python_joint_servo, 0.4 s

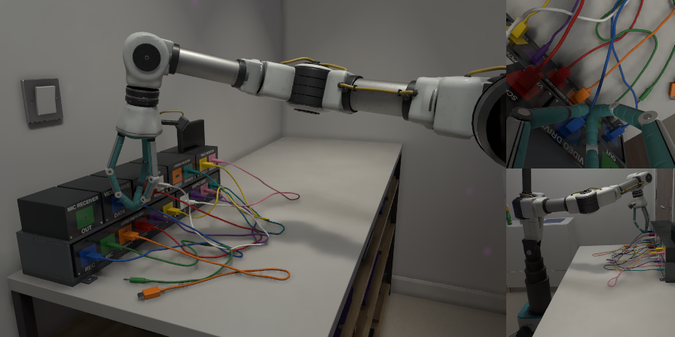R joints 101 25 -78 66 -100 95 113, 717 -79 122, 18 0 -98, -29 96 -5, 0, tips 0 -9 199, 4 3 200, -3 4 199. Torso joints 246. Base. Camera 199 548 393, 37 -89 -25, -93 -38 -1
arm.servo_j([1.754, 0.429, -1.358, 1.154, -1.747, 1.660, 1.978])
arm.gripper.move(0.000)
arm.move_thumb(0.000, -0.009, 0.199)
arm.move_index(0.004, 0.003, 0.200)
arm.move_middle(-0.003, 0.004, 0.199)
torso.move(0.246)
base.move(0.000, 0.000, 0.000)

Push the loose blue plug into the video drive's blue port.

arm.servo_j([1.756, 0.444, -1.356, 1.186, -1.750, 1.661, 1.996])
arm.gripper.move(0.025)
arm.move_thumb(0.000, -0.018, 0.199)
arm.move_index(0.018, 0.010, 0.200)
arm.move_middle(-0.018, 0.010, 0.200)
